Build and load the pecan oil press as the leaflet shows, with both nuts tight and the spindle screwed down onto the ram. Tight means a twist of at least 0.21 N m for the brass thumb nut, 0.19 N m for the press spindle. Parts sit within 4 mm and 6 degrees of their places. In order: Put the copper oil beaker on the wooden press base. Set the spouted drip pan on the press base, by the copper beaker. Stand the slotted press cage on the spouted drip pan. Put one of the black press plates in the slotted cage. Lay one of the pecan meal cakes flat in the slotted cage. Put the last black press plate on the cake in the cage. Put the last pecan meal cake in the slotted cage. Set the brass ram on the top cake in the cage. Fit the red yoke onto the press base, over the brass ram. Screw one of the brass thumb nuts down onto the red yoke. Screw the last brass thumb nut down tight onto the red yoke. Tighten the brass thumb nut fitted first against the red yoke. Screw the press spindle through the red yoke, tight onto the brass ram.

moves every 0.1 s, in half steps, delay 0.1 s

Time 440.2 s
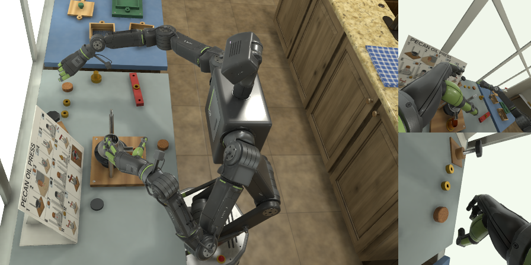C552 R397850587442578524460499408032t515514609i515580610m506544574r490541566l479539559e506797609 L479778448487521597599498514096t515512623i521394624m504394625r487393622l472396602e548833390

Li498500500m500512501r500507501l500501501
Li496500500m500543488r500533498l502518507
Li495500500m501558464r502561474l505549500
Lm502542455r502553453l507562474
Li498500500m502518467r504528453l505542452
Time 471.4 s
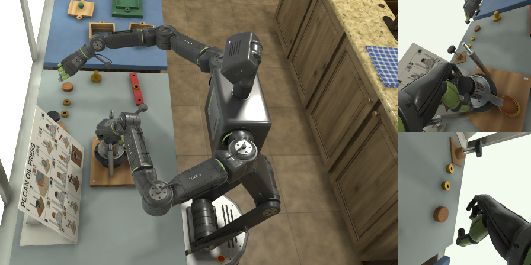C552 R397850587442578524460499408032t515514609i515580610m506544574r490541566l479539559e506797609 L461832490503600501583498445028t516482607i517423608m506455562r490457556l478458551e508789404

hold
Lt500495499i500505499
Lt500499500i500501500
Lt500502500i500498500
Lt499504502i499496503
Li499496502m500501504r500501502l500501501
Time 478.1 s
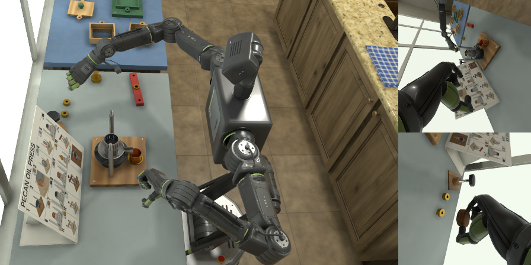C552 R413839562439578517473500404024t516519606i516574607m506544567r490541559l478541553e511790615 L495798413438578493511500401033t515486609i516419610m506457574r490460566l479461560e591783368

R552454421498490498500e500478502
R552452419500490500500e493472497
R552452419500490500500
R554454418500492498500
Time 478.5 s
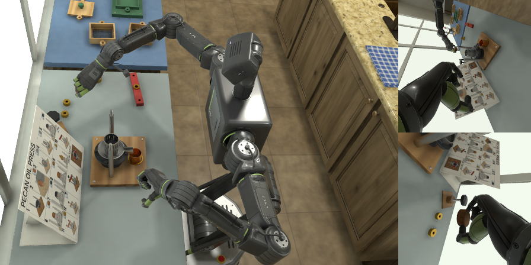C552 R424829544438578512481500402023t516520606i516574607m506544567r490541559l478541553e511785615 L495798413438578493511500401033t515486609i516419610m506457574r490460566l479461560e591783368

R554452418498492500500t501502500
R552454421498490500500
R552452421500490500500
R552454421500490500500
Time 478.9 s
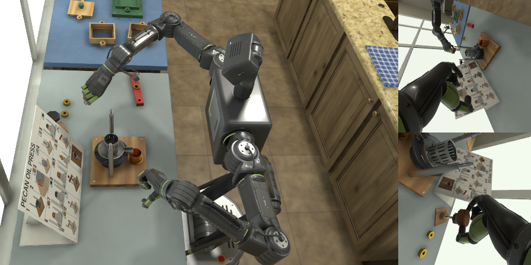C552 R436819526438578508487500401023t517520606i516574607m506544567r490541559l478541553e507782611 L495798413438578493511500401033t515486609i516419610m506457574r490460566l479461560e591783368

R552452421500490500500
R554454420500490498500e470468462
R554454420500490498500
R554462418498490500500
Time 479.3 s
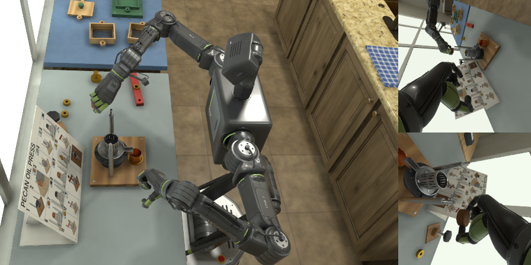C552 R447809508438578503495500400023t517520606i516574607m506544567r490541559l478541553e500775603 L495798413438578493511500401033t515486609i516419610m506457574r490460566l479461560e591783368

R554478418498488500500
R551512427500486500500 L502498502
R543548438500484500500
R526576463500486500500
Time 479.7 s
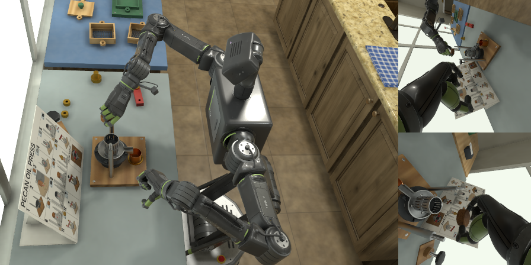C552 R458811491438578497505500400023t517520606i516574607m506544567r490541559l478541553e493776592 L495798412438578493511500401033t515486609i516419610m506457574r490460566l479461560e591783368

R514586484500488500500
R506572497498492500500e498538500
R503550504498494500500
R503524504
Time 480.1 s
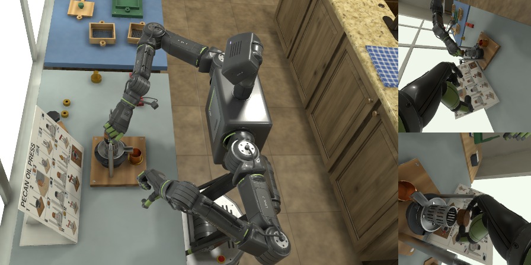C552 R459827489438578492512499401023t517520606i516574607m506544567r490541559l478541553e493785592 L495798413438578493511500401033t515486609i516419610m506457574r490460566l479461560e591783368

hold
hold
hold
hold
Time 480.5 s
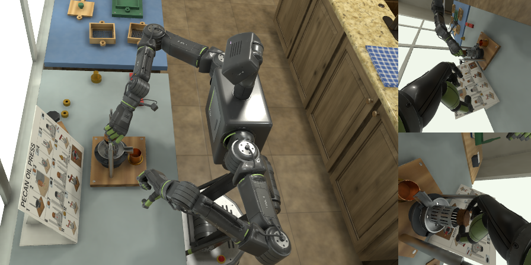C552 R460828488438578492512499401023t517520606i516574607m506544567r490541559l478541553e493785592 L495798412438578493511500401033t515486609i516419610m506457574r490460566l479461560e591783368

hold
R501498504
R501498506
hold
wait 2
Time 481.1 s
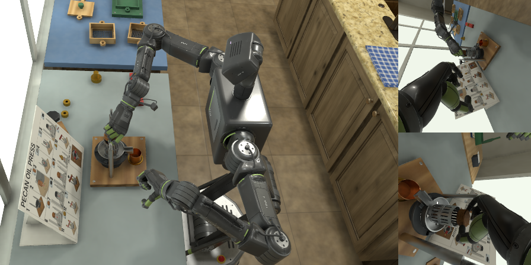C552 R459828489438578492512499401023t517520606i516574607m506544567r490541559l478541553e493785592 L495798413438578493511500401033t515486609i516419610m506457574r490460566l479461560e591783368

R504506499
R506512499498500502500
R504514501
R503510504498500500500
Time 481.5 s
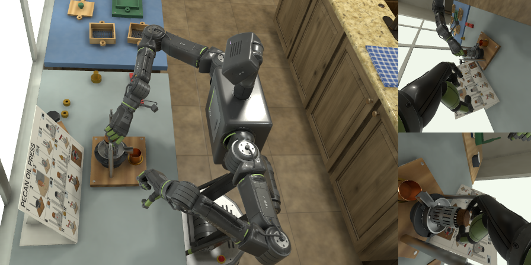C552 R460831488437578491512498401023t517520606i516574607m506544567r490541559l478541553e493787592 L495798413438578493511500401033t515486609i516419610m506457574r490460566l479461560e591783368

R503506504
hold
Rt500503499i501496499
hold
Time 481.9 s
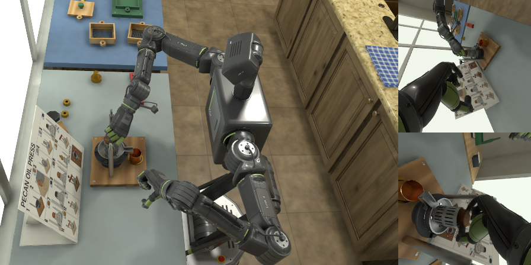C552 R460832489438578491512498401023t517520606i517573607m506544567r490541559l478541553e493788592 L495798413438578493511500401033t515486609i516419610m506457574r490460566l479461560e591783368

Rt500502500i500497500
R500498502t500501500i500499500
R500500502t500499500i500501500
Rt499497500i500504500
